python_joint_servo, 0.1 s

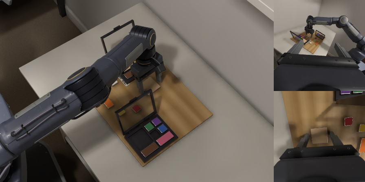R joints -8 79 20 41 124 -76 113, 656 -85 29, 5 -24 -97, -98 -19 0, 73. L joints 31 0 -12 120 57 82 65, 364 253 320, 47 -84 -26, -80 -53 27, 110. Torso joints 518. Base. Camera 259 -639 1110, 27 44 -86, 87 -49 3
right.servo_j([-0.137, 1.377, 0.351, 0.723, 2.165, -1.333, 1.980])
right.gripper.move(0.073)
left.servo_j([0.548, -0.001, -0.211, 2.086, 1.003, 1.435, 1.134])
left.gripper.move(0.110)
torso.move(0.518)
base.move(0.000, 0.000, 0.000)

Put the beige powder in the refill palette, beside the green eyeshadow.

right.servo_j([-0.138, 1.381, 0.351, 0.719, 2.164, -1.335, 1.979])
right.gripper.move(0.055)
